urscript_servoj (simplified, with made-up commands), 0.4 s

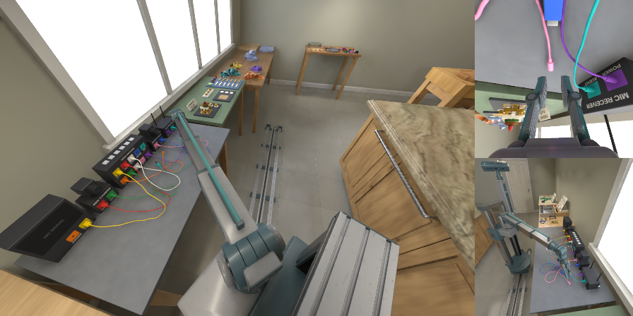R joints 21 88 210 210 -8 -59 17, 962 -381 74, 40 -29 -87, 59 81 0, 23. Torso joints 655. Base. Camera 7 109 805, 45 -52 -73, -76 -65 0
servoj([0.3666, 1.5325, 0.210, 0.210, -0.1456, -1.0311, 0.3052])
rq_move(195)
set_torso([0.655])
set_base([0.000, 0.000, 0.0000])

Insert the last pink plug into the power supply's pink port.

servoj([0.3613, 1.5257, 0.208, 0.208, -0.1925, -1.0403, 0.3868])
